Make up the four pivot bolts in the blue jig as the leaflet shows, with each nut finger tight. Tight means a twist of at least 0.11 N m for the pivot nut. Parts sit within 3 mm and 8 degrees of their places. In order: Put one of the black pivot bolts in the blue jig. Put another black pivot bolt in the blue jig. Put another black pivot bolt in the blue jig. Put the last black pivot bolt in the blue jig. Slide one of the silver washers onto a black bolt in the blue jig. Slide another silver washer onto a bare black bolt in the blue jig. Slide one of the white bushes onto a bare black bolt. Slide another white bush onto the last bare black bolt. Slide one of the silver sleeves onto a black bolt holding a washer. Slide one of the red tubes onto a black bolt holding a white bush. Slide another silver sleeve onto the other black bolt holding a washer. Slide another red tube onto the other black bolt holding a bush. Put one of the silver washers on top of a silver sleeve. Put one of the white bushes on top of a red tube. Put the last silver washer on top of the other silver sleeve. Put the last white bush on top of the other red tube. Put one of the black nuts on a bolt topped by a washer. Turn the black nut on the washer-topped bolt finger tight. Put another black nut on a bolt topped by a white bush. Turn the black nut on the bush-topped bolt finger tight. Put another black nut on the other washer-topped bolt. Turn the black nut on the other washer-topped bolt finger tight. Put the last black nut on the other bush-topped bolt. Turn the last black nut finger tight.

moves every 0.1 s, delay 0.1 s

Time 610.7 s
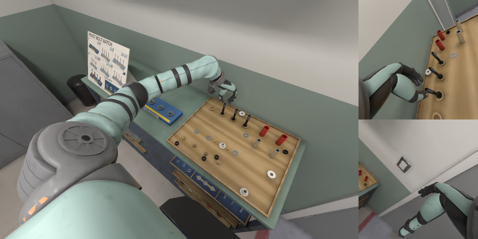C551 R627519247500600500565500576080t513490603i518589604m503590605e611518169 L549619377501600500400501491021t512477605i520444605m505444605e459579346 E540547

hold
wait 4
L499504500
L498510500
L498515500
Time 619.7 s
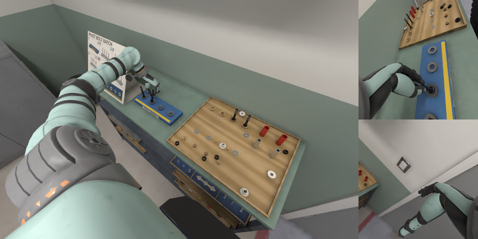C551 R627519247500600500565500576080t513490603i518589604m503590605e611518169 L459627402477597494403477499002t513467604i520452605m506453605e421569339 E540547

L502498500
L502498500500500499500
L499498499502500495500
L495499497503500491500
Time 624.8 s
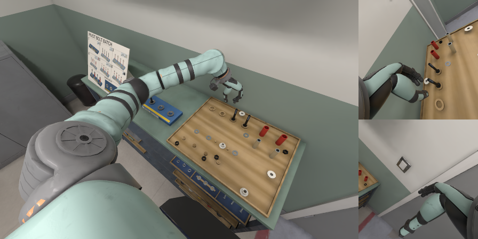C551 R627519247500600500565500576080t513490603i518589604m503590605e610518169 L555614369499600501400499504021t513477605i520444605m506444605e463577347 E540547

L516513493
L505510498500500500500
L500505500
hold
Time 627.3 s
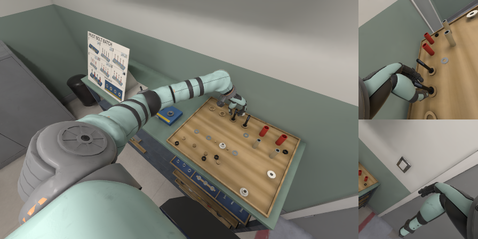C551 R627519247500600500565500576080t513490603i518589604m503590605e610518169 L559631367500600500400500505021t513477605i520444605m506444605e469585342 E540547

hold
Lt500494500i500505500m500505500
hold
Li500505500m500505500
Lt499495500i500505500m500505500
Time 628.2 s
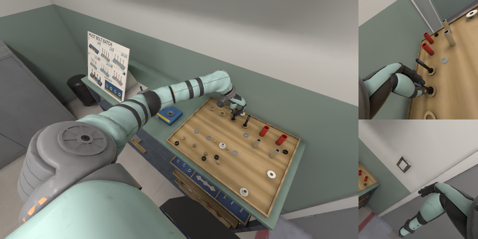C551 R627519247500600500565500576080t513490603i518589604m503590605e610518169 L559631367500600500400500505003t513469605i521453606m506452606e469585342 E540547

Lt500495498i499501499m499502498
Lt501491497i499502499m499504498
Li499500499
Lt501494498m500503499
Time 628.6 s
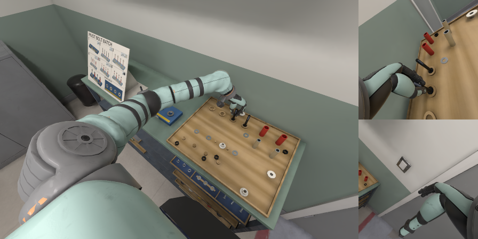C551 R627519247500600500565500576080t513490603i518589604m503590605e610518169 L559631367500600500400500505002t513467604i520454606m505453606e469585342 E540547

Li499502499
hold
Lt500495499
hold
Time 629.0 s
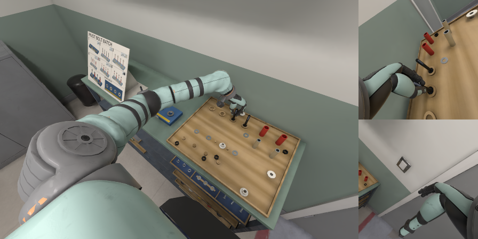C551 R627519247500600500565500576080t513490603i518589604m503590605e610518169 L559631367500600500400499505002t513468604i520454605m505453606e469585342 E540547

hold
hold
hold
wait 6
L499495500
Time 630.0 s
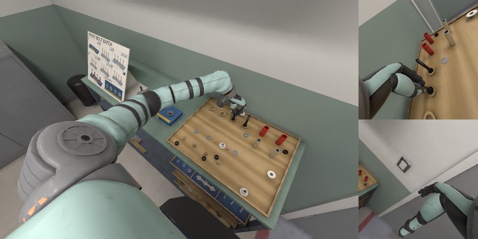C551 R627519247500600500565500576080t513490603i518589604m503590605e611518169 L559631367500600500400499505002t513468605i520454605m505453606e469585342 E540547

L498491500
L493484501
L486477502
L474476506
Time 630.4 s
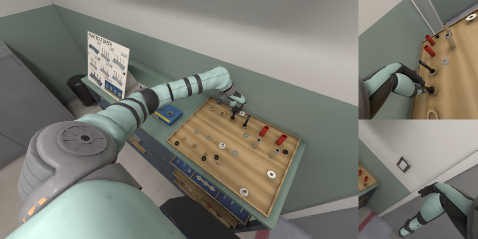C551 R627519247500600500565500576080t513490603i518589604m503590605e610518169 L556625368500600501400499505002t513468605i520454605m505452606e465582344 E540547

L462477508
L456481509
L454484511
L454486511
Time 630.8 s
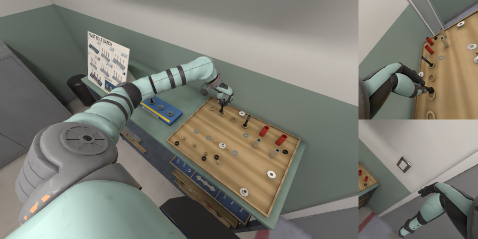C551 R627519247500600500565500576080t513490603i518589604m503590605e611518169 L539617372500600501400500505002t513468605i520454605m505452606e449578346 E540547

L454487510499500500500
L454488511
L453490511
L453491510
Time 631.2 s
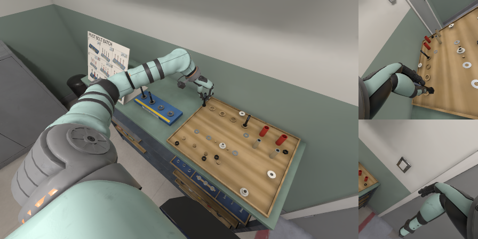C551 R627519247500600500565500576080t513490603i518589604m503590605e611518169 L519612377500600500400500505002t513468605i520454605m505452606e432572344 E540547

L453492510
L453493511
L453494511
L453495511
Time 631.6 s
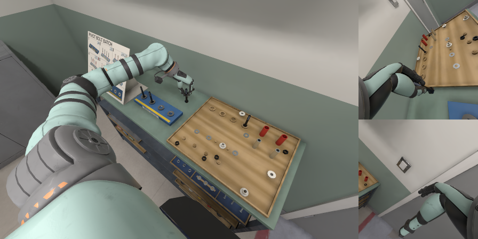C551 R627519247500600500565500576080t513490603i518589604m503590605e611518169 L498610382500600500400500505002t513468605i520454605m505452606e419566339 E540547

L453496510
L453498510
L454501510
L462506509
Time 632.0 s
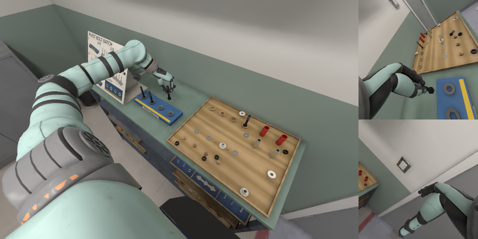C551 R627519247500600500565500576080t513490603i518589604m503590605e611518169 L478609387501600500400501505002t513468605i520454605m505452606e410562334 E540547

L471509507
L483510503
L493508500
L498504499
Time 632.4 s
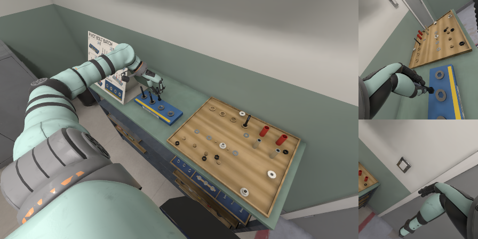C551 R627519247500600500565500576080t513490603i518589604m503590605e611518169 L469614390500600500400500505002t513468605i520454605m505452606e408563332 E540547

hold
hold
hold
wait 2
L501498498
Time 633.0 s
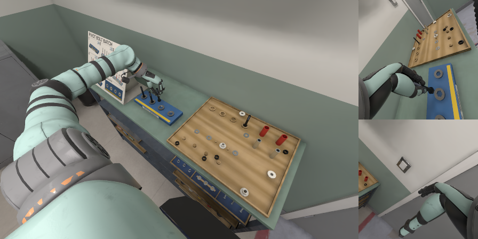C551 R627519247500600500565500576080t513490603i518589604m503590605e611518169 L469614390500600500400500505002t513468605i520454605m505452606e408564332 E540547

hold
hold
L500498499
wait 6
L499500498501501498500
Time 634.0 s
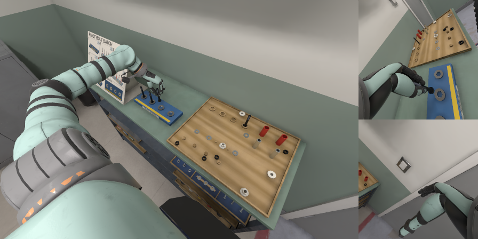C551 R627519247500600500565500576080t513490603i518589604m503590605e611518169 L469614389500600500400500505002t513468605i520454605m505452606e408564332 E540547

L498503498502501496500
L497506498503501494500
L496508498503502493500
L495511497504503491500
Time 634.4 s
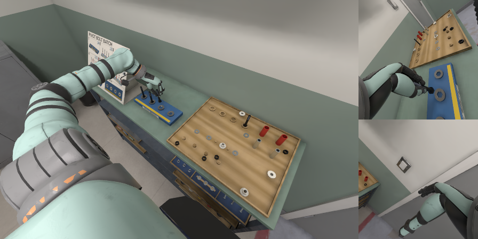C551 R627519247500600500565500576080t513490603i518589604m503590605e611518169 L469617389507600503400507507002t513468605i520454605m505452606e407568329 E540547

L494512497505503489500
L495511497505503490500
L496510498504502492500
L497507498503501494500
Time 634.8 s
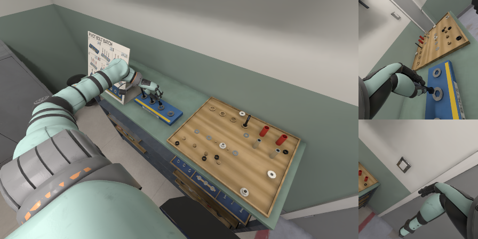C551 R627519247500600500565500576080t513490603i518589604m503590605e611518169 L467622389522597509403521512002t513468605i520454605m505452606e405577325 E540547

L497505498502501496500
L498504498501501498500
L500504499
L501503499
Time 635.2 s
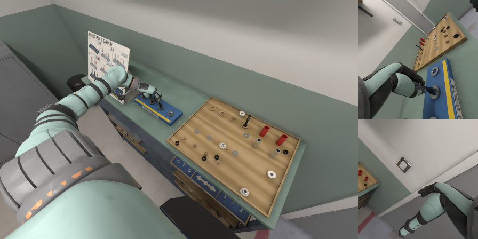C551 R627519247500600500565500576080t513490603i518589604m503590605e611518169 L466626388528596511404526514002t513468605i520454605m505452606e406580324 E540547

L500501499
L499499499
L498499498
L497499498
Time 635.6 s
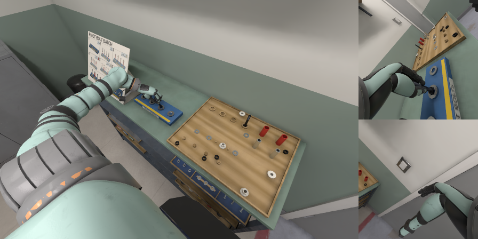C551 R627519247500600500565500576080t513490603i518589604m503590605e611518169 L466627388528596511404526514002t513468605i520454605m505452606e406580323 E540547

L498498498
L501498499499500505500
L504498501497500509500
L507498501496500511500
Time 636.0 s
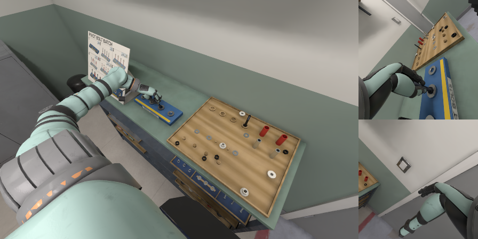C551 R627519247500600500565500576080t513490603i518589604m503590605e611518169 L466627388523597509403521514002t513468605i520454605m505452606e407578325 E540547

L507499501495500513500
L507499502495500513500
L506499502497500511500
L504499500498500507500
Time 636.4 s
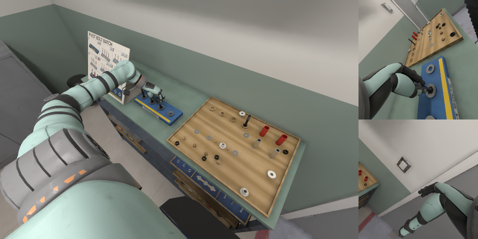C551 R627519247500600500565500576080t513490603i518589604m503590605e611518169 L469628389504600502401504513002t513468605i520454605m505452606e411573331 E540547

hold
L500499499
hold
hold
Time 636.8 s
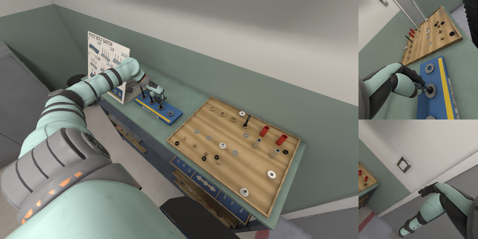C551 R627519247500600500565500576080t513490603i518589604m503590605e611518169 L469628389500600501401500513002t513468605i520454605m505453606e412573332 E540547

hold
Lt500496499i500502499m500502499
Lt500499500i500501500m500501500
Lt500501500i500499500m500499500
Lt500501500i500498500m500498500
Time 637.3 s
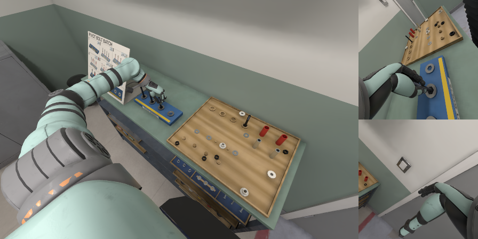C551 R627519247500600500565500576080t513490603i518589604m503590605e611518169 L469628390500600501401500513003t513469605i520453605m505452606e412573332 E540547

Lt500502500i500497500m500498500
Lt500502500i500497500m500497500
Lt500506500i500494500m500494500
Lt500508500i500493500m500493500
Lt500506499m500495500
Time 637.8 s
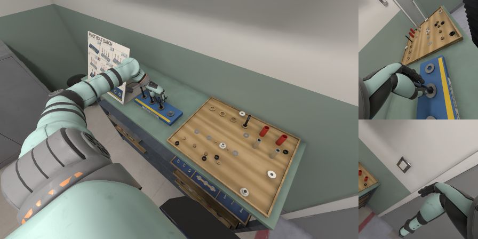C551 R627519247500600500565500576080t513490603i518589604m503590605e611518169 L469628389500600501401500513015t513474605i520447605m505446606e412573332 E540547

hold
hold
hold
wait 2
L500492499
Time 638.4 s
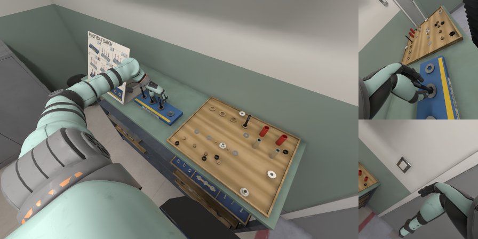C551 R627519247500600500565500576080t513490603i518589604m503590605e611518169 L469628389500600501401500513021t513477604i520444605m505444606e412573332 E540547

L500484499
L501474498e495482502
L506467497
L521471492
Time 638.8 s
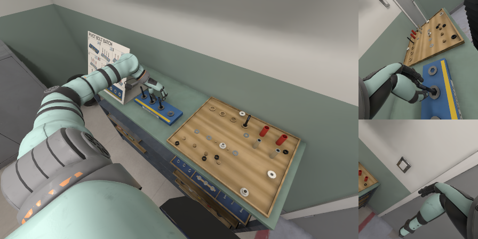C551 R627518247500600500565500576080t513490603i518589604m503590605e611518169 L470620389500600501401500513021t513477604i520444605m505444606e410566333 E540547

L537480487
L545487485500501500500
L547491485
L546493485500501499500
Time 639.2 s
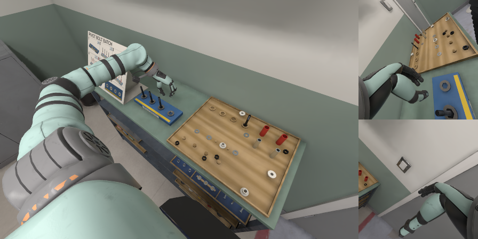C551 R627518247500600500565500576080t513490603i518589604m503590605e611518169 L487612384499600501401499513021t513477604i520444605m505444606e416565337 E540547

L546494485
L546496484500501499500
L546498484
L547498484500501499500
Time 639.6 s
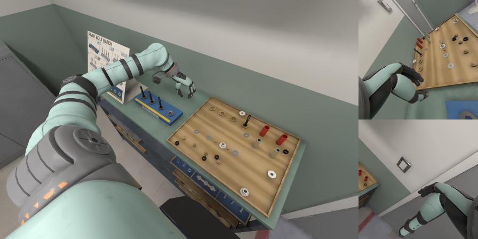C551 R627518247500600500565500576080t513490603i518589604m503590605e611518169 L507611377500600501401499515021t513477604i520444605m505444606e427570342 E540547

L546498485
L546498485
L546498484500501499500
L546498485
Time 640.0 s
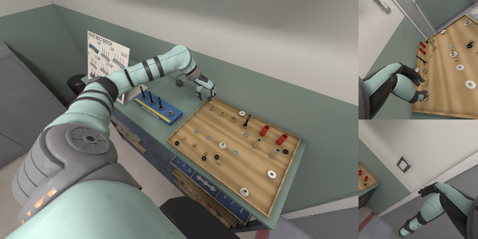C551 R627518247500600500565500576080t513490603i518589604m503590605e611518169 L529611370500600501401500516021t513477604i520444605m505444606e442573346 E540547

L546498485500501500500
L546498484
L546500485
L546502485500501499500
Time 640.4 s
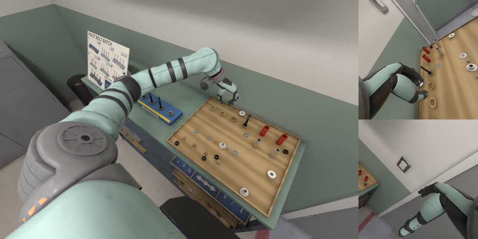C551 R627518247500600500565500576080t513490603i518589604m503590605e611518169 L550611364499600500402499517021t513477604i520444605m505444606e461575347 E540547

L544505485
L537510488
L528514491
L515513494
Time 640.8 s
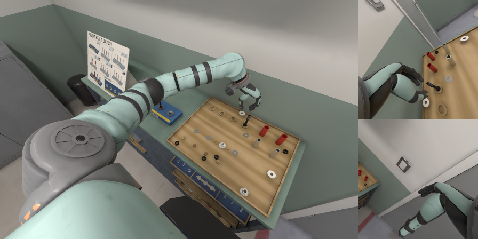C551 R627519247500600500565500576080t513490603i518589604m503590605e610518169 L568614358499600500402499519021t513477604i520444605m505444606e477577344 E540547

L505510498
L499505500500500499500
L498501500
hold
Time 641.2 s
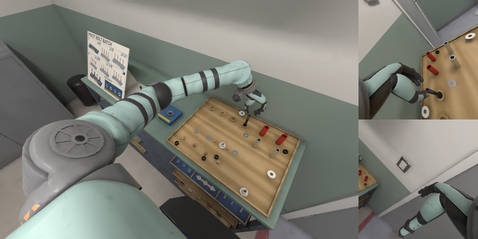C551 R627518247500600500565500576080t513490603i518589604m503590605e610518169 L571619357500600500402500519021t513477604i520444605m505444606e479578343 E540547

hold
hold
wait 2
L497499500
hold
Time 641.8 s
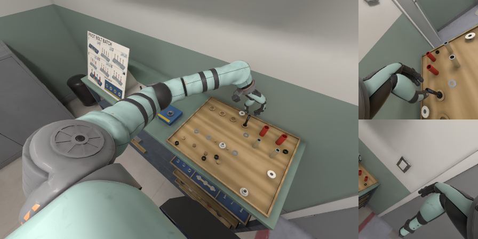C551 R627518247500600500565500576080t513490603i518589604m503590605e610518169 L571619357500600500402500518021t513477604i520444605m505444606e478579343 E540547

hold
L499498500
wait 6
L498503499
L498509499
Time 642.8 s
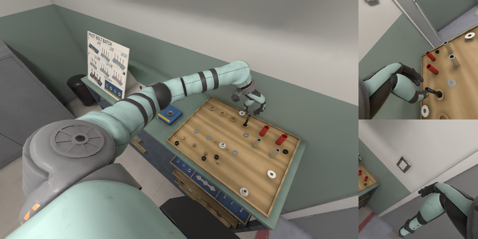C551 R627518247500600500565500576080t513490603i518589604m503590605e610518169 L571619357500600500402500519021t513477604i520444605m505444606e478579343 E540547

L498516500
L498520500
L498518500
L499514499
